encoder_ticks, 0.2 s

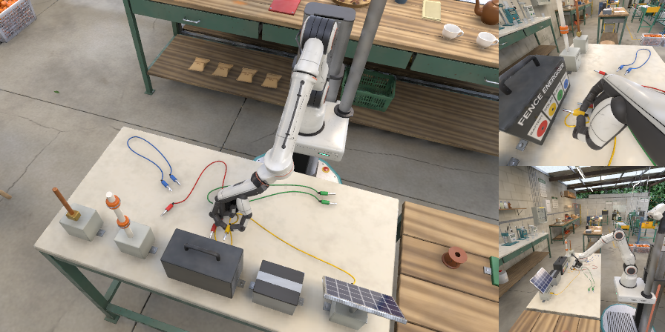R joints 5 16 117 -78 39 148, 680 -163 911, 59 5 -81, -7 -99 -12, 1, tips 25 50 154, 26 80 156, 9 64 89, -14 61 79, -31 59 72. Torso joints 459. Base. Camera 1211 27 1985, -60 -14 -79, -26 96 3
2107,2233,3376,1157,2489,3735,1,25,50,154,26,80,156,9,64,89,-14,61,79,-31,59,72,459,0,0,2048

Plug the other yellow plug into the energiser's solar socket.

2105,2248,3363,1155,2498,3735,0,26,60,150,28,70,151,9,63,90,-14,62,79,-30,58,73,459,0,0,2048
